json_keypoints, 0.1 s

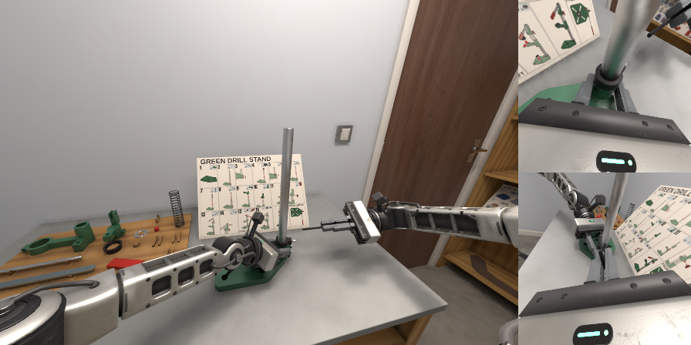R 405 -403 126, 45 88 -16, 83 -35 44, 4. L 467 -295 41, 19 -86 -47, -98 -22 0, 37. Base. Head -27 21. Camera 123 -42 448, 83 -42 -35, -45 -89 0
{"right": {"points": [350.9, -508.3, 144.9, 395.2, -398.7, 120.7, 415.4, -407.2, 131.4]}, "left": {"points": [444.1, -191.6, 97.1, 439.2, -301.2, 40.8, 494.7, -288.9, 40.8]}, "base": [0.0, 0.0, 0.000], "head": [-0.469, 0.361]}

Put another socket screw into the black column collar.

{"right": {"points": [351.0, -508.3, 144.9, 396.9, -399.4, 121.6, 413.8, -406.5, 130.6]}, "left": {"points": [445.1, -187.8, 101.5, 457.8, -295.7, 49.5, 477.5, -291.4, 49.2]}}
